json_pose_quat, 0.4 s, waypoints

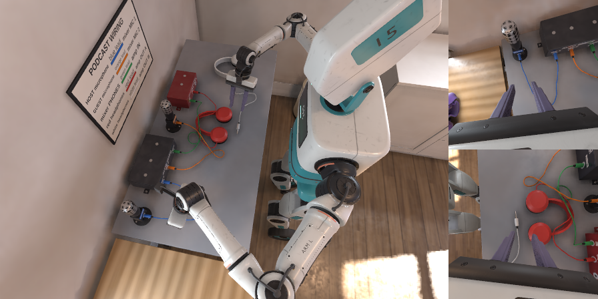R 380 -228 906, 7 26 -96, 97 -25 0, 46. L 535 330 975, 36 4 -93, -9 -99 -8, 45. Base. Camera 315 481 1854, 8 -44 -89, -99 -16 -1
{"right": {"position": [0.380, -0.228, 0.906], "rotation": [0.081, -0.784, -0.606, -0.107], "gripper": 0.046}, "left": {"position": [0.535, 0.330, 0.975], "rotation": [0.032, -0.982, 0.053, -0.179], "gripper": 0.045}, "base": [0.000, 0.000, 0.000]}

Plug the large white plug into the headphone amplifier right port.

{"right": {"position": [0.363, -0.200, 0.866], "rotation": [0.124, -0.701, -0.693, -0.118]}, "left": {"position": [0.473, 0.330, 0.998], "rotation": [0.045, -0.983, 0.069, -0.163]}}
